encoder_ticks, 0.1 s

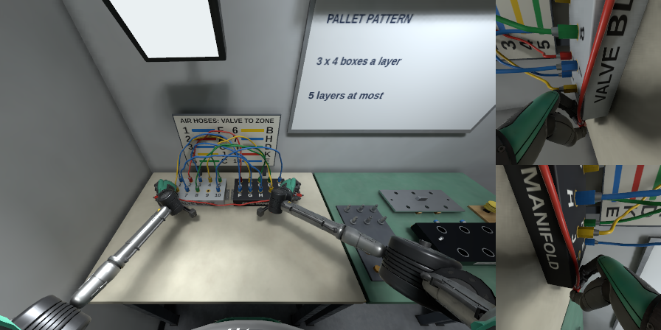R joints 40 24 -68 76 -17 -79 39, 554 -217 41, 15 -75 -65, 99 13 7, 7, tips 16 34 124, 24 54 126, 6 59 125, -10 40 60, -21 39 54. L joints 15 27 -26 81 -32 -59 19, 545 385 43, 12 78 -62, -99 8 -8, 8, tips 14 -33 125, 25 -55 126, 7 -56 125, -10 -40 60, -21 -40 55. Torso joints 398. Base. Head 0 40. Camera 90 0 616, 76 0 -65, 0 -100 0
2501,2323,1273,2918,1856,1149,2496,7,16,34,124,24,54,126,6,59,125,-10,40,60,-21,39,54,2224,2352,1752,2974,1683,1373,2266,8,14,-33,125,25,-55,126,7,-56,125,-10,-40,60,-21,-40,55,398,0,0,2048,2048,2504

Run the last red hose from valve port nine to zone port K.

2500,2339,1290,2949,1879,1149,2487,0,16,44,121,23,49,124,6,53,123,-10,40,59,-21,40,53,2219,2360,1764,3004,1720,1361,2242,0,16,-45,121,23,-47,123,6,-51,123,-10,-41,58,-21,-40,53,398,0,0,2048,2049,2504
